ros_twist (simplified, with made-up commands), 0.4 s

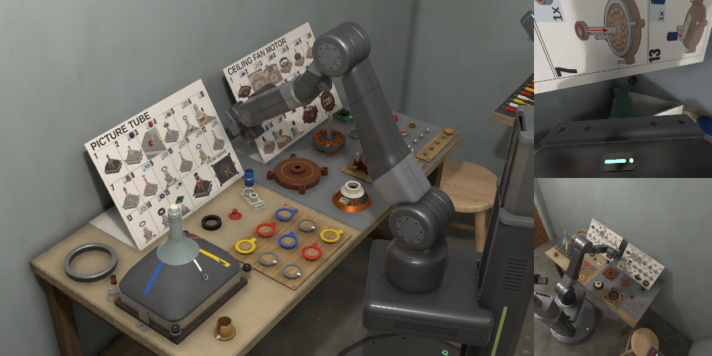R 613 -355 77, 56 -30 -77, -69 35 -63, 0. Base. Camera 152 1361 1198, 16 -80 -58, -98 -20 0

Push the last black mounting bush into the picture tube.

twist: {linear: {x: 0.047, y: -0.027, z: -0.066}, angular: {x: -0.01, y: -0.02, z: -0.02}}
gripper: {position: 0.000}
cmd_vel: {linear: {x: 0.000, y: 0.000}, angular: {z: 0.000}}
